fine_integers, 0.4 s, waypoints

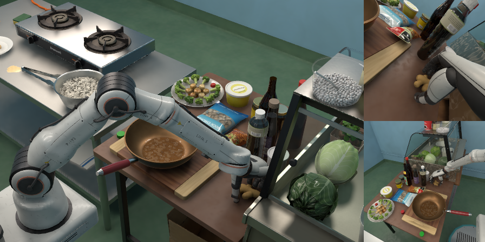R 609 -384 22, 1 0 -100, 100 5 1, 80, tips 21 16 177, 30 117 178, 5 117 178, -18 118 173, -39 121 155. Camera -419 -940 1236, 60 50 -62, 64 -77 1
60905,-38410,2162,21602,22684,142,7962,2126,1631,17702,2982,11731,17830,547,11716,17778,-1795,11830,17251,-3906,12080,15543

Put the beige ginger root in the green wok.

60934,-38408,2144,21553,22639,262,6869,2129,2027,17699,2979,10972,17831,550,10923,17782,-1792,11029,17253,-3902,11557,15546
